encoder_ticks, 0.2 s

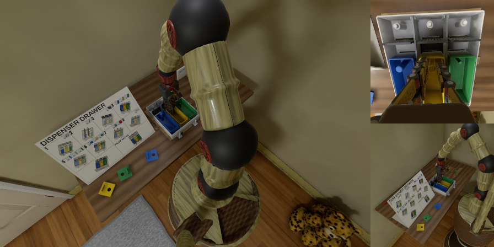R joints 19 9 32 105 1 35 -20, 486 -154 86, -1 1 -100, 1 -100 -1, 19. Torso joints 206. Base. Camera 26 146 860, 36 -32 -87, -66 -75 0
2265,2149,2410,3237,2061,2451,1816,19,206,0,0,2048

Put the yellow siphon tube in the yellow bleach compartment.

2264,2140,2405,3240,2060,2461,1817,25,206,0,0,2048
